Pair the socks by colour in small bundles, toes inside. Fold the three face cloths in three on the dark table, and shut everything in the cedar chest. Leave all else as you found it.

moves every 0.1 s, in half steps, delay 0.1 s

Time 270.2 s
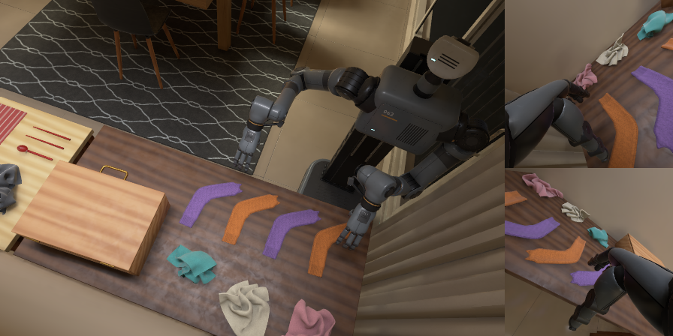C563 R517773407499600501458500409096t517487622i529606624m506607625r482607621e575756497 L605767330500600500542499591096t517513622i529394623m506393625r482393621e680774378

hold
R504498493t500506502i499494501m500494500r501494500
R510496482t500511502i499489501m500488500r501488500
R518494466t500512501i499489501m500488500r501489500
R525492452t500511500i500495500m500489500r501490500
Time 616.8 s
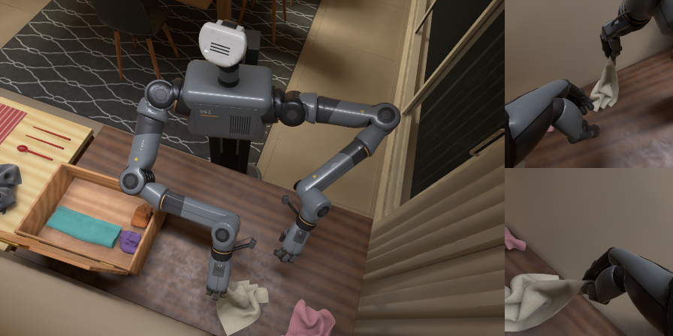C563 R493764279496597478482477404000t517542622i524555624m506555624r487549621e422737359 L543762313476597506524500597030t517476624i526430625m506430624r485429621e619695400

R487438515497504501500 L502498501503490514500
R487438515497506501500 L501498503503490514500
R485438514496506502500e494478491 L501498503503490514500
R485438514498506503500e491474492 L502498501503490514500
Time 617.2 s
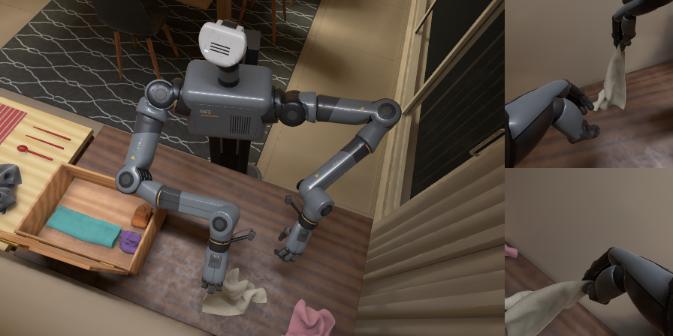C563 R489749282495597475479474406000t517542621i524555624m506555624r487549621e419733358 L543762314465593505516500599030t517476624i526430625m506430624r485429621e619691403

R486440517499504502500 L502498501503490514500
R484440516497504501500 L501498503502488516500
R482442517497504501500 L499498504502488516500
R483440518497506501500 L497500505502488516500
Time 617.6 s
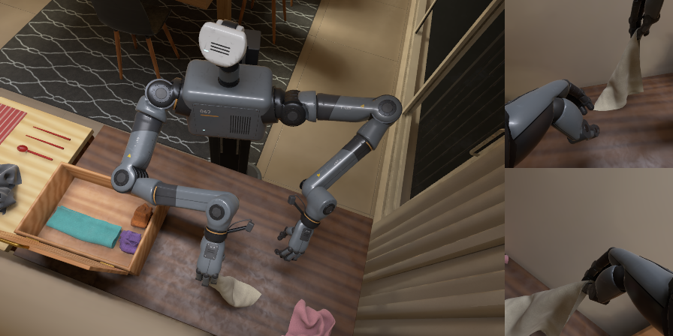C563 R486736286493596473476472407000t517542621i524555624m506555624r487549621e418729357 L543761314454589503507500600030t517476624i526430625m506430624r485429621e619689405

R482440519 L498500503500488517500
R480442518499504502500 L498500503500488517500
R478444519499506502500e493472493 L498498503500488517500
R479448517497506501500 L498496503499488516500
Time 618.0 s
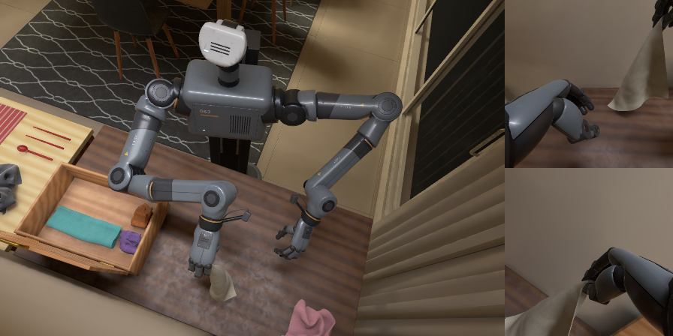C563 R482724290492596472473471408000t517542621i524555624m506555624r487549621e416725356 L542761314443582499498500600030t517476624i526430625m506430624r485429621e619688406

R482454517497504501500 L497500505500490514500
R487466513499502502500 L497502505501492513500
R493476507499502502500
R495490504 L499500502499498504500
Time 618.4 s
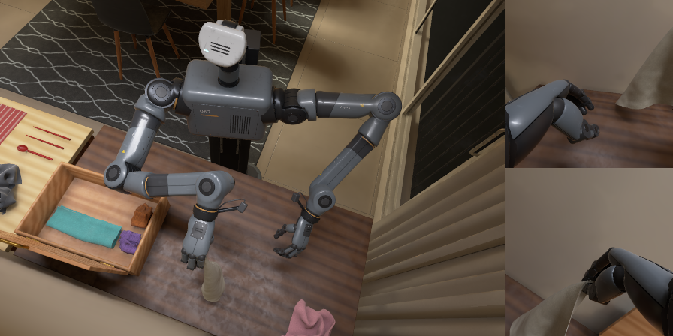C563 R478716292491595471471469409000t517542621i524555624m506555624r487549621e416722355 L541761315437577495492500600030t517476624i526430625m506430624r485429621e619689408

hold
hold
hold
L500500500
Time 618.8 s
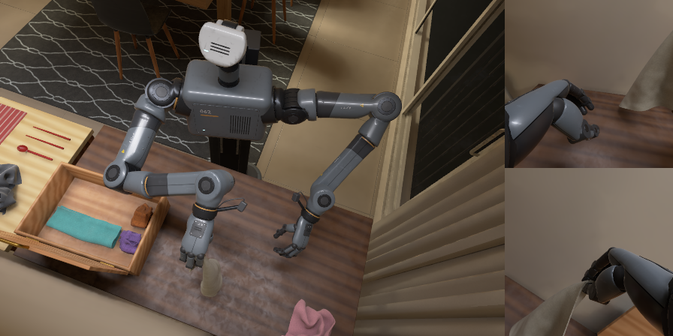C563 R478716293490595471471469410000t517542621i524555624m506555624r487549621e415722355 L541761315436577494492500600030t517476624i526430625m506430624r485429621e620689408

hold
hold
R500498500
hold
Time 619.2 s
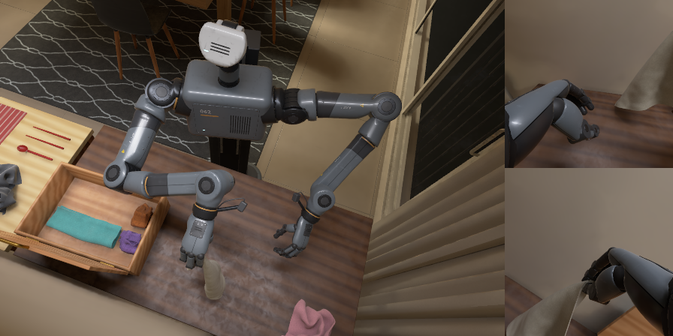C563 R478716293490595471471469410000t517542621i524555624m506555624r487549621e415722355 L541761315436576494492500600030t517476624i526430625m506430624r485429621e620689408

hold
hold
hold
hold
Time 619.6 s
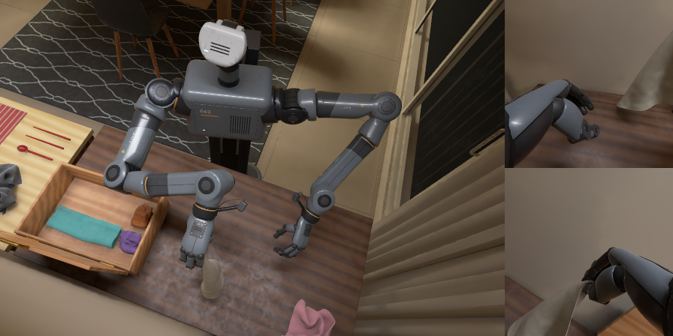C563 R478715292490595471471469410000t517542621i524555624m506555624r487549621e416722355 L541761315436576494492500600030t517476624i526430625m506430624r485429621e620689408

hold
hold
hold
hold
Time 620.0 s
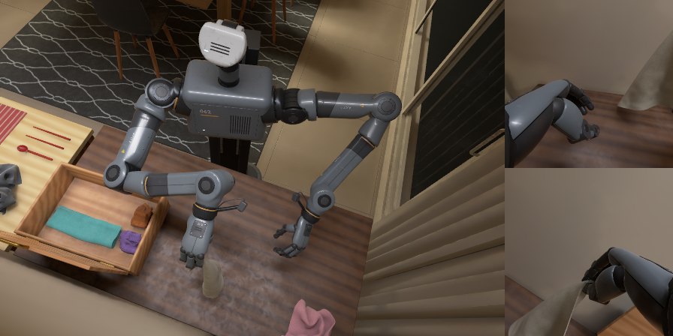C563 R478715292490595471471469410000t517542621i524555624m506555624r487549621e416722355 L541761315436576494492500600030t517476624i526430625m506430624r485429621e620689408

hold
hold
hold
hold
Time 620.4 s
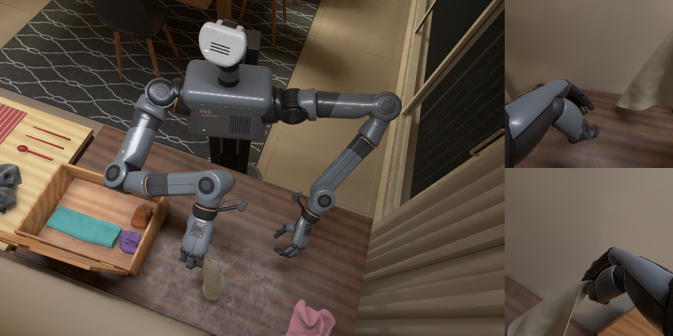C563 R478715292490595471471469410000t517542621i524555624m506555624r487549621e416722355 L541761315436576494492500600030t517476624i526430625m506430624r485429621e620689408

hold
hold
hold
hold
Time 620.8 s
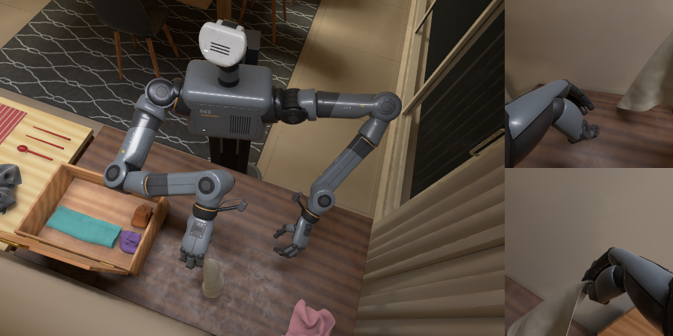C563 R478715292490595471471469410000t517542621i524555624m506555624r487549621e416722355 L541761315436576494492500600030t517476624i526430625m506430624r485429621e620689408

hold
hold
hold
hold
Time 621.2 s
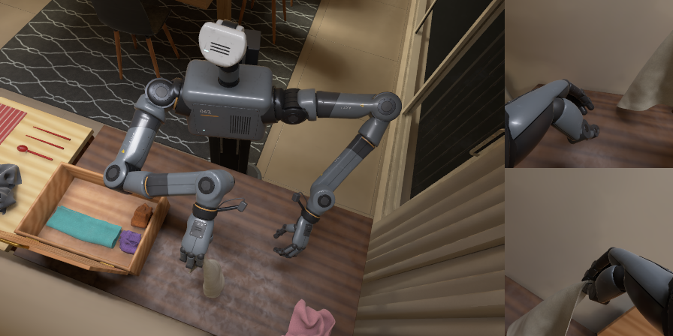C563 R478715292490595471471469410000t517542621i524555624m506555624r487549621e416722355 L541761315436576494492500600030t517476624i526430625m506430624r485429621e620689408

hold
hold
hold
hold
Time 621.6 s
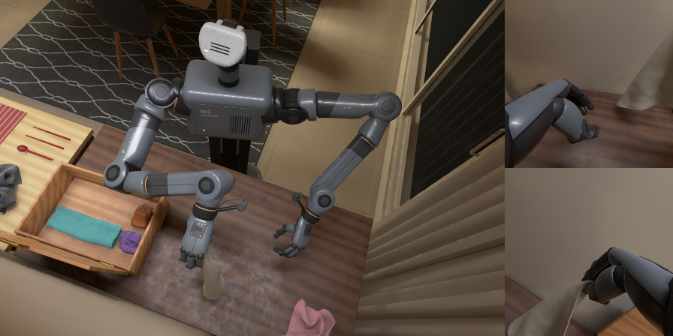C563 R478715292490595471471469410000t517542621i524555624m506555624r487549621e416722355 L541761315436576494492500600030t517476624i526430625m506430624r485429621e620689408

hold
hold
hold
hold
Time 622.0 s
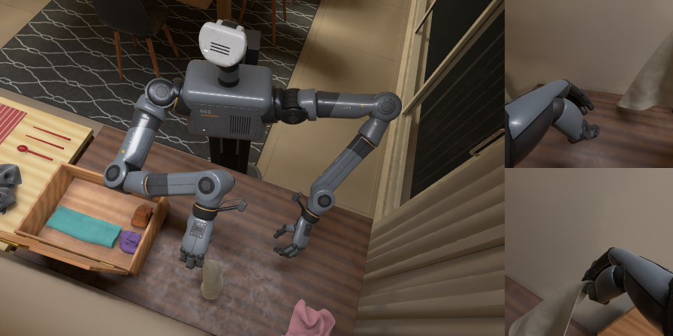C563 R478715292490595471471469410000t517542621i524555624m506555624r487549621e416722355 L541761315436576494492500600030t517476624i526430625m506430624r485429621e620689408

hold
hold
hold
hold
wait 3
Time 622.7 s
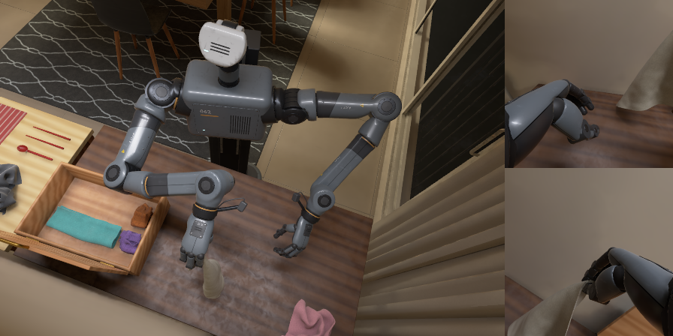C563 R478715292490595471471469410000t517542621i524555624m506555624r487549621e416722355 L541761315436576494492500600030t517476624i526430625m506430624r485429621e620689408

hold
hold
hold
hold
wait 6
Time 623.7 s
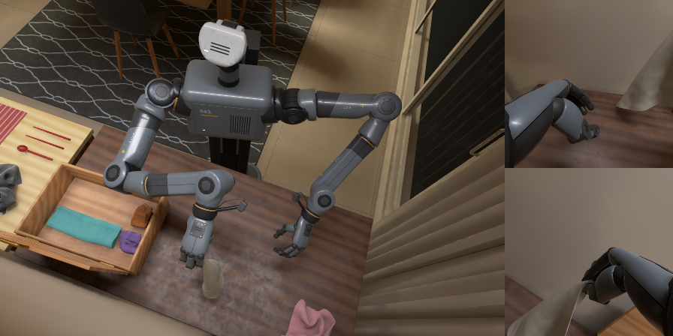C563 R478715292490595471471469410000t517542621i524555624m506555624r487549621e416722355 L541761315436576494492500600030t517476624i526430625m506430624r485429621e620689408

hold
hold
R501500498500504500500 L496500499502498501500t500502500i500498500m500498500r500498500
R505500496500508500500 L491500499501494503500
R507500493500514500500e516486491 L483502496498492506500
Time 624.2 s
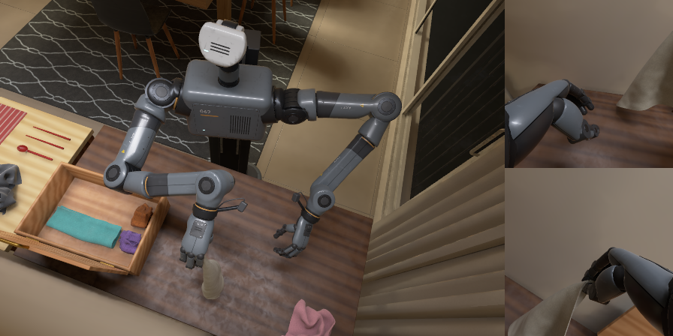C563 R478715292490595471470469410000t517542621i524555624m506555624r487549621e416722355 L541761315436576494491500600031t517477624i526430625m506429625r485429621e620689408

R508500491500516500500e512472489 L479504495499488509500
R511498491500518500500e505442486 L475502495499486509500e506546494
R509498490500522500500e499418487 L472504495499486509500
R506498487500522500500e505416489 L468502498498484511500
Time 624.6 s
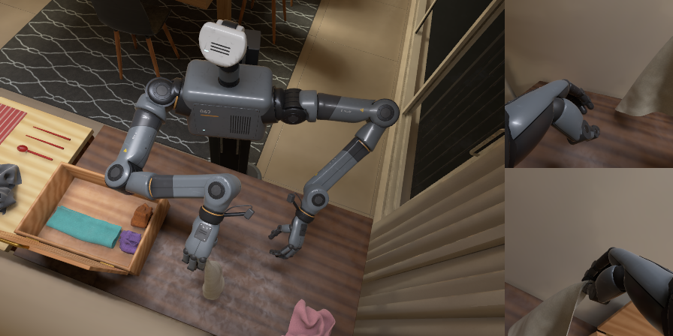C563 R481716290486595472458469415000t517542621i524555624m506555624r487549621e418710352 L536761314432572487482500598034t516478624i526428625m506428625r485427621e621701407

R506498487500520500500e510428492 L468502498496484509500
R507498490498520499500e515438496 L469502496497484508500
R508498491498520499500e521440497 L466502496497484508500
R508498491501518498500t504525488e526448498 L465502498496484509500
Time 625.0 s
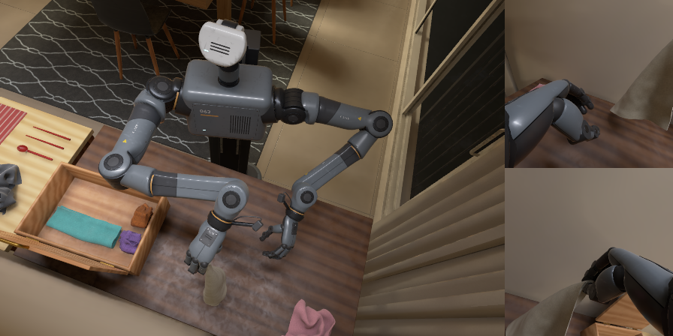C563 R482716288482595475445469423000t517542621i524555624m506555624r487549621e422695351 L529762312429567477470500595034t516478624i526428625m506428625r485427621e621716405

R508498491501518498500e527454499 L465502498496484509500
R508498491500518500500e529458500 L465502498497482508500
R507498490500516500500e529466500 L463502497497482508500
R507498490500516500500i499482492e531470501 L462502499496484509500
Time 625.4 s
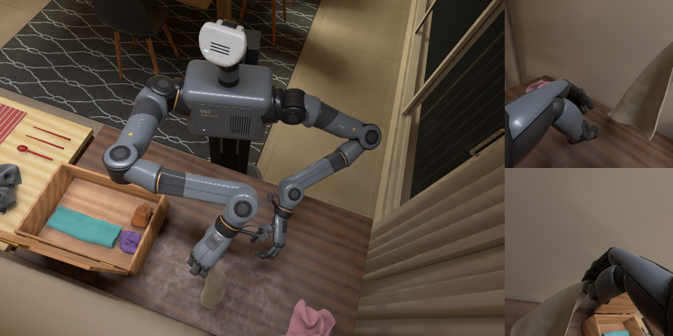C563 R484716286479595478435469431000t516543622i524555624m506555624r487549621e428686350 L521762311429562467458500591034t516478624i526428625m506428625r485427621e616732403

R507500490500516500500e531476501 L462500499496484509500
R507498493500514500500e531480501 L461500500496482507500
R507498493500514500500t504525487m500490496e529480503 L460500502496482507500
R506498492498514499500e529482503 L458500501496482507500
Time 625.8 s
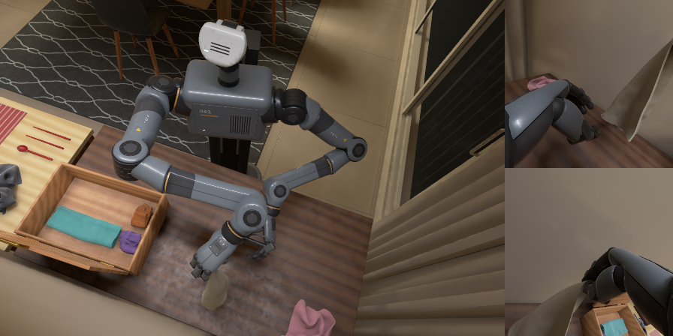C563 R485716284476595480428469438000t516543622i524555624m506555624r487549621e433683351 L514762311430557457448500585034t516478624i526428625m506428625r485427621e610743400

R506498492498514499500e529484503 L458500501496482507500
R504498493500514500500e529486503 L457500503496482507500
R504498493500512500500t505526487e529488503 L458500501496482507500
R506500494500510500500e527490503 L460498502496482507500
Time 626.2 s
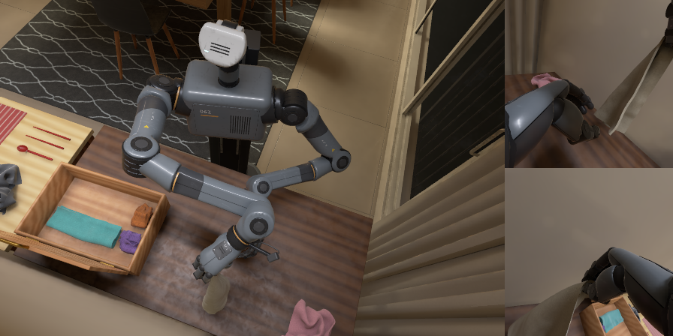C563 R486715282474595483421469447000t516542622i524555624m506555625r487549621e442678352 L504762311435551444435500576034t516478624i526428625m506428625r485427621e595759395

R505498496498510499500m500490495e522492503 L464500503497484505500
R502498497498508499500 L473500501496490502500
R501498498500504500500e512492503 L482500502496494502500
Re508490503 L492498502499496502500
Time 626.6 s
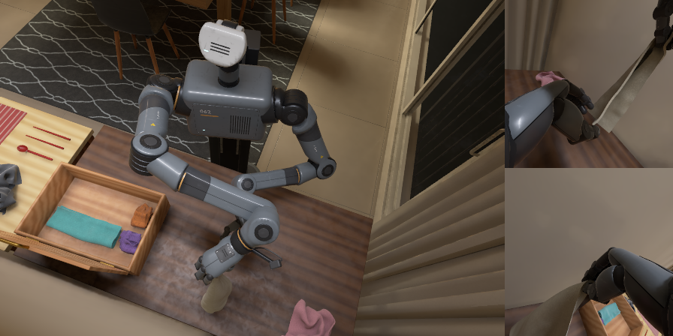C563 R487715281474595485418470452000t516543622i524555624m506555625r487549621e445677352 L497762310439547436428500569034t516478624i526428625m506428625r485427621e586764393

hold
R500500500
hold
hold
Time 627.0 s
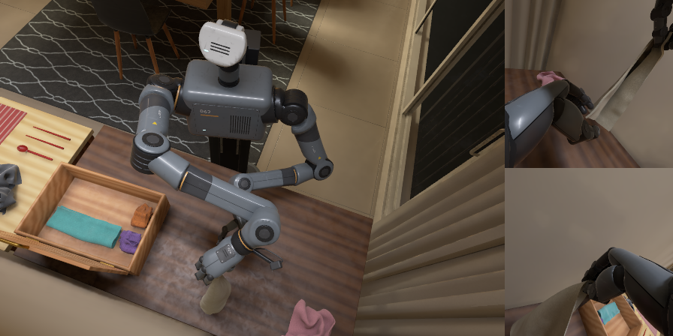C563 R487715281473595485418469452000t516543622i524555624m506555625r487549621e446676352 L497762310440547435427500568034t516478624i526428625m506428625r485427621e585764392

hold
hold
hold
hold
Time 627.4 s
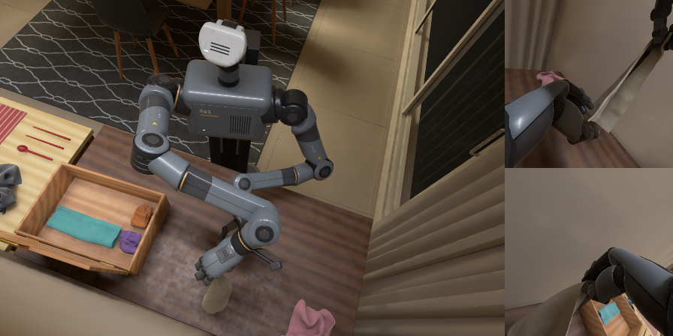C563 R487716281474595485418469452000t516543622i524555624m506555625r487549621e446676352 L497762310440547435427500568034t516478624i526428625m506428625r485427621e585764392

hold
hold
hold
hold
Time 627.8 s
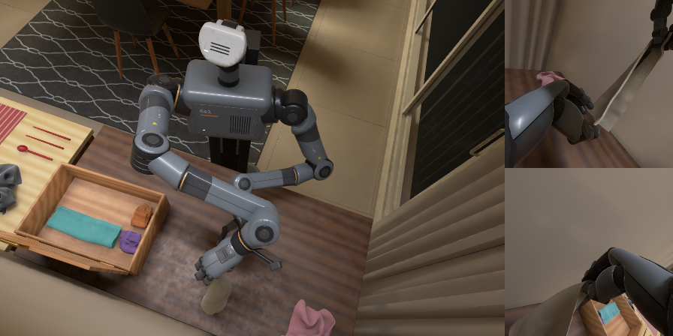C563 R487716281474595485418469452000t516543622i524555624m506555625r487549621e446676352 L497762310440547435427500568034t516478624i526428625m506428625r485427621e585764392

hold
hold
hold
hold
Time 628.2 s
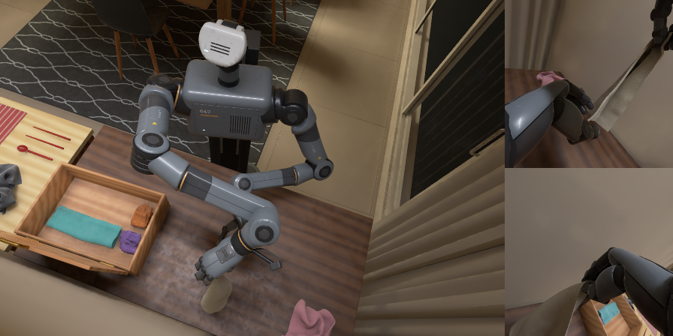C563 R487716281474595485418469452000t516543622i524555624m506555625r487549621e446676352 L497762310440547435427500568034t516478624i526428625m506428625r485427621e585764392

hold
hold
hold
hold
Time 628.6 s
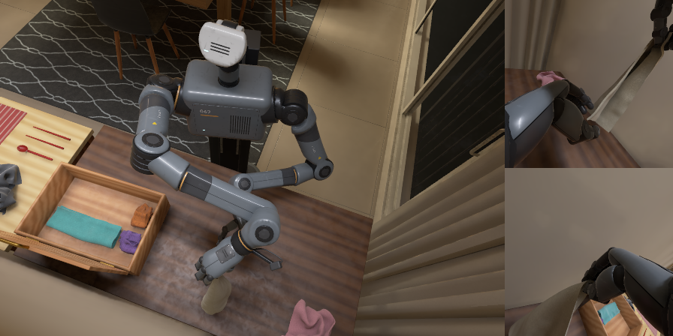C563 R487716281474595485418469452000t516543622i524555624m506555625r487549621e446676352 L497762310440547435427500568034t516478624i526428625m506428625r485427621e585764392

hold
hold
hold
hold
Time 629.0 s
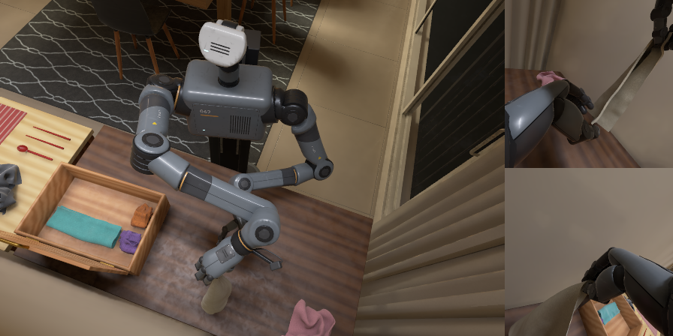C563 R487716281474595485418469452000t516543622i524555624m506555625r487549621e446676352 L497762310440547435427500568034t516478624i526428625m506428625r485427621e585764392

hold
hold
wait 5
L503502495
L506502487
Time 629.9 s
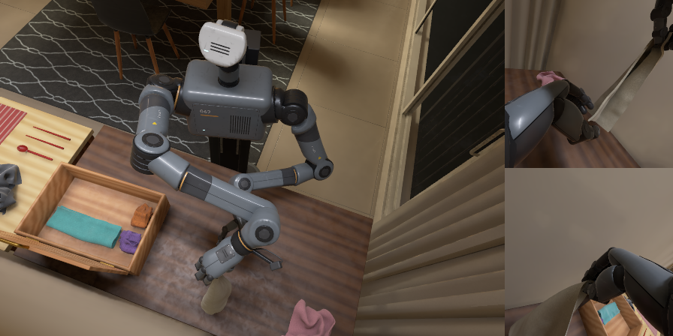C563 R487716281474595485418469452000t516543622i524555624m506555624r487549621e446676352 L497762310440547435427500568034t516478624i526428625m506428625r485427621e585764392

L506504480
L502506475
L496510473
L489512473e491498482
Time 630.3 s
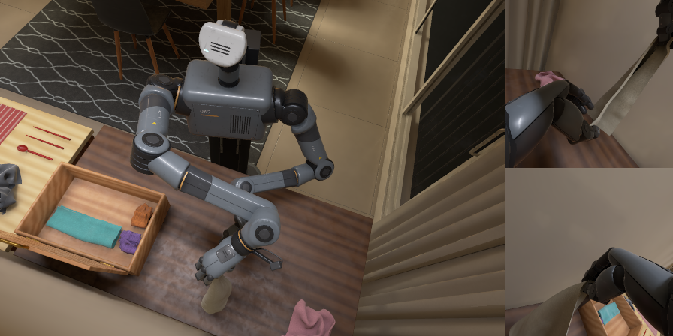C563 R487716281474595485418469452000t516543622i524555624m506555624r487549621e446676352 L498763306440547436427500568034t516478624i526428625m506428625r485427621e585764391

L485512476
L484512477
L487510484
L491506489
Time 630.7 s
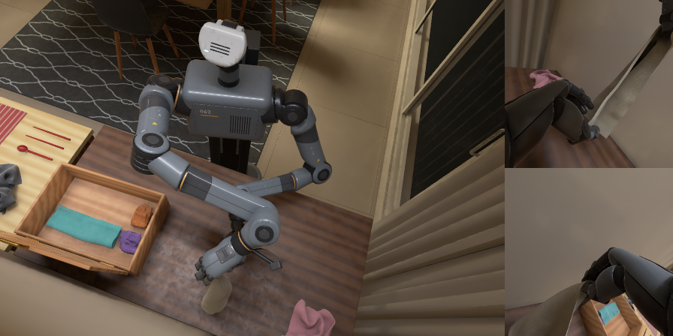C563 R487716281474595485418469452000t516543622i524555624m506555624r487549621e446676352 L495766300440547435427500568034t516478624i526428625m506428625r485427621e582764387

hold
hold
Lt500497500i500503500m500503500r500502500
Lt500495500i500505500m500505500r500505500
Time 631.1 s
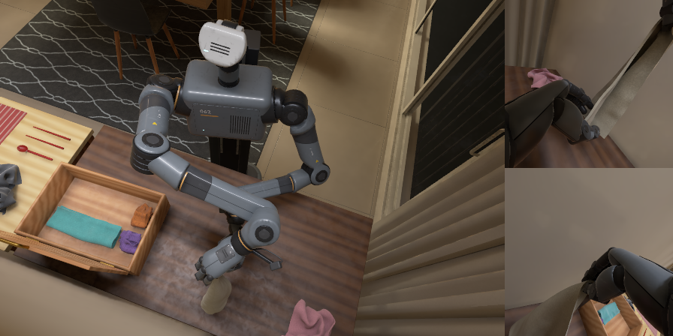C563 R487716281474595485418469452000t516543622i524555624m506555624r487549621e446676352 L494766299440547435427500568034t516478624i526428625m506428625r485428621e581764387

Lt500499500i500501500m500502500
Lt501492498i500504499m500502499
Lt500498500i500502500m500502500
Lt500497500i500504500m500504500r500505500
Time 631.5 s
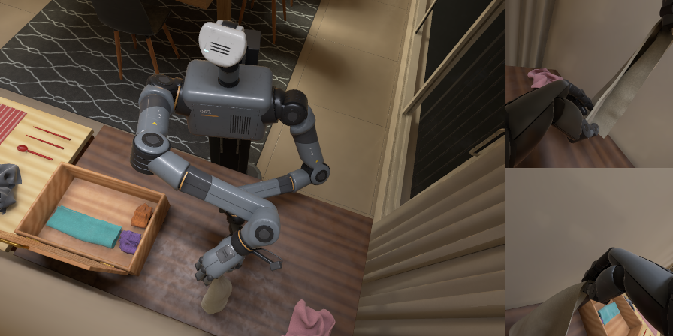C563 R487716281474595485418469452000t516543622i524555624m506555624r487549621e446676352 L494766299440547435427500568022t517471623i525433624m506432624r486432621e581764387

Lt500499501i500503501m500504501
Lt500499500i500501500m500502500
Lt501490498i500505499m500503499
Lt500499500i500502500m500502500
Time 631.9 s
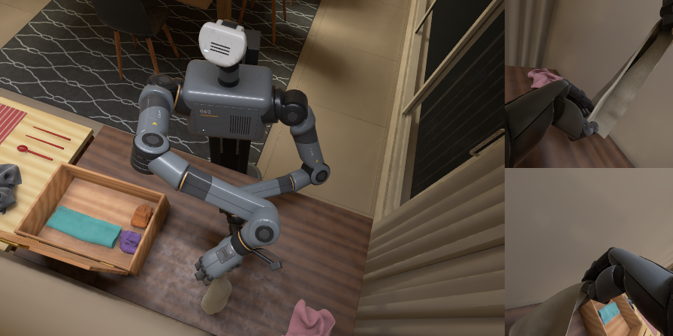C563 R487716281474595485418469452000t516543622i524555624m506555624r487549621e446676352 L494766299440547435427500568018t517470623i525436625m506435625r486437621e581764387

Lt500495498i500504499m500502499
Lt501489497i499508498m500504499r500505500
Lt501485495i499509497m500505498r501506500
Lt502479492i499512496m500507498
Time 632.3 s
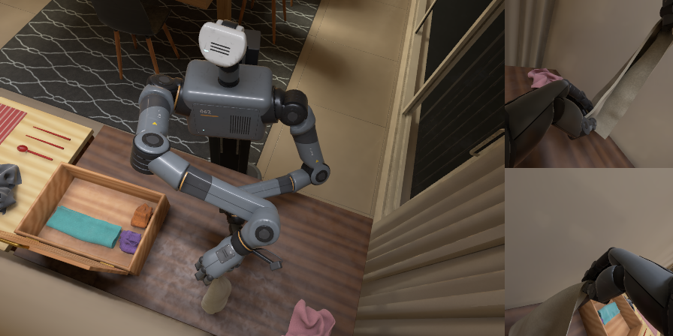C563 R487716281474595485418469452000t516543622i524555624m506555624r487549621e446676352 L494766299440547435427500568003t518461621i524443623m506439623r486440621e581764387

Lt503479491i499513495m500507498r500503500
Lt503480491r500502500
Lt503479490i499515494m500507498r500502500
Lt503479490i499516494m500508497r500503500
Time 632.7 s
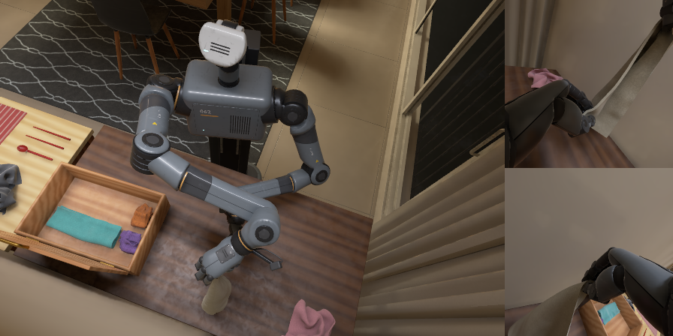C563 R487716281474595485418469452000t516543622i524555624m506555624r487549621e446676352 L494766299440547435427500568000t517458621i524443623m506442623r487444621e581764387

hold
Lt503478489m500508497r500502500
Lt503477489i499517493
Lr500501500
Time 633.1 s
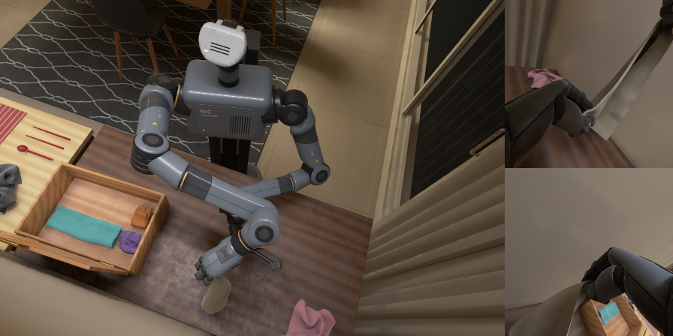C563 R487716281474595485418469452000t516543622i524555624m506555624r487549621e446676352 L494766299440547435427500568000t517458621i524443624m506443624r487447621e581764387

Lm500508497r500501500
Lr500501500
Lt503476489
Li499518493m500509496r500501500
hold
Lt504476488r500501500
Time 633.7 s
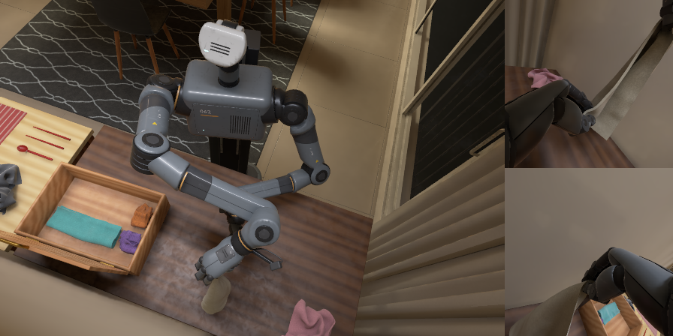C563 R487716281474595485418469452000t516543622i524555624m506555624r487549621e446676352 L494766299440547435427500568000t517458622i524443625m506443624r487448621e581764387

R497500501 L506498499500504500500t504475488i498519492r500501500
R496498499500498500500e497486505 L513496499501508498500
R494498501501494498500e491478506 L521494497503512495500m500510496
R494498501502492497500e484480506 L528492495506516494500t504475487r500501500
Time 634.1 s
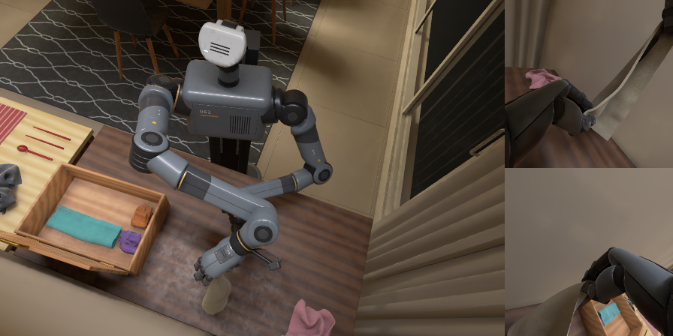C563 R487715281474595485418470451000t516543622i524555624m506555624r487549621e445675353 L496766299438548438430500571000t517458622i524443625m506444624r487449621e583763387

R490500500502492497500 L531488494506520494500t504474487
R490500500501490498500e478482507 L532486492506520492500
R488500499501490498500e479478510 L533486491506520492500
R490498500501490498500e482480509 L531484490507520490500
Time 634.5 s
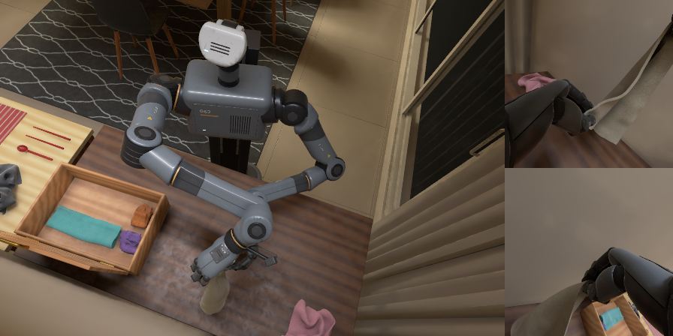C563 R485716281477596484421472445000t516543622i524555624m506555624r487549621e441671354 L502763298432554450440500580000t517458622i524443625m506444625r487450621e593756388

R490500500501490498500 L531482487505518489500
R493500500500488500500 L529482486506516487500
R491500499500488500500 L529480486505516486500
R490500500500488500500 L529476486503516485500e532438485
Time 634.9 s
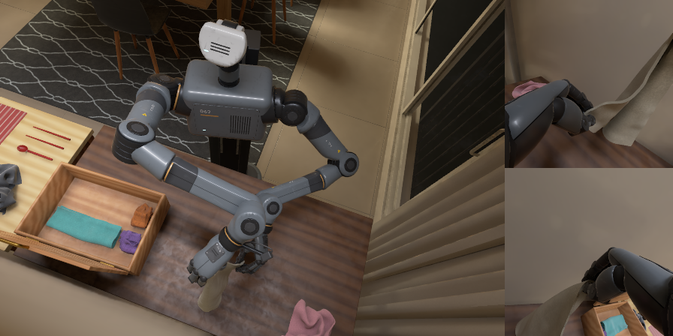C563 R483716281479596482427472438000t516543622i524555624m506555624r487549621e435668356 L510759295432563463453501588000t517458622i524443625m506444625r487450621e604743386

R492502502500486500500 L527476485504514483500
R492502502500486500500 L526476486504514483500
R491502499500486500500 L525476488502514482500
R491504499501486498500 L525476488501514481500
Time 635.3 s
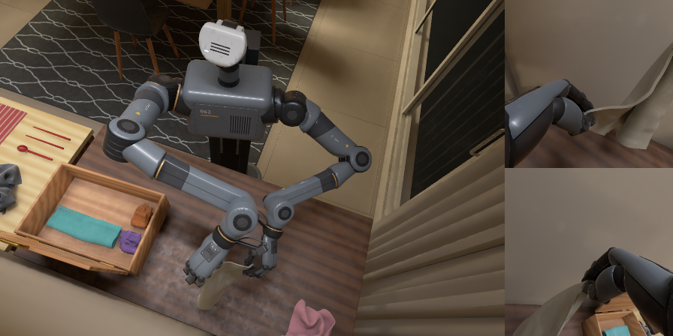C563 R481716281481596480434472430000t516543622i524555624m506555624r487549621e430668357 L516755293437572472463504593000t517458622i524443625m506444625r487450621e609730383

R490504500501486498500 L521476487501514481500
R490504500500486500500 L518478488501512481500i498520492
R490504500500486500500 L518478488501512481500
R490506500500486500500 L516478487501512481500m500510495
